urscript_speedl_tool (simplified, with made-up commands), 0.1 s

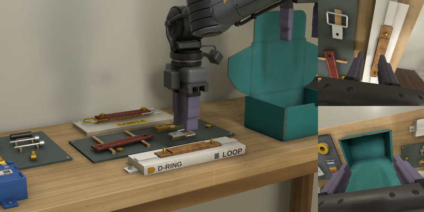R 340 121 1155, 0 100 0, -86 0 -51, 94. L 56 290 990, 0 100 0, 49 0 -87, 33. Base. Camera 358, 0 25 97, 100 0 0

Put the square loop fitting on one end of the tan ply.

right: speedl(in_tool([0.000, 0.000, 0.000, 0.00, 0.00, 0.00]), a=5)
right: rq_move(0)
left: speedl(in_tool([0.066, -0.192, -0.006, 0.00, 0.00, 0.00]), a=5)
left: rq_move(166)
set_base([0.000, 0.000, 0.00])
